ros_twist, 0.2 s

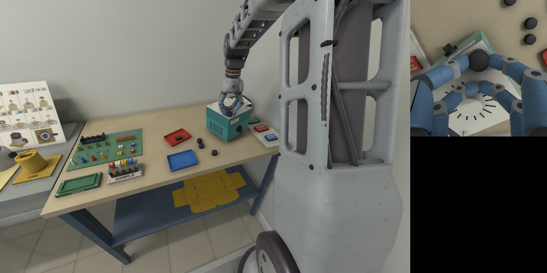R 856 -138 171, 0 0 -100, 23 97 0, 21, tips 18 -18 147, 18 19 147, -18 6 142, -18 -6 142. Base. Head -19 39. Camera 320 162 503, 74 -26 -63, -33 -94 0

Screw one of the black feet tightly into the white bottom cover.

twist: {linear: {x: -0.018, y: -0.032, z: 0.002}, angular: {x: 0.00, y: 0.00, z: -2.19}}
gripper: {position: 0.006}
thumb: {thumb_x: 0.000, thumb_y: 0.000, thumb_z: 0.000}
index: {index_x: 0.000, index_y: 0.000, index_z: 0.000}
middle: {middle_x: 0.000, middle_y: 0.000, middle_z: 0.000}
ring: {ring_x: 0.000, ring_y: 0.000, ring_z: 0.000}
cmd_vel: {linear: {x: 0.000, y: 0.000}, angular: {z: 0.00}}
head: {pan: 0.00, tilt: 0.00}
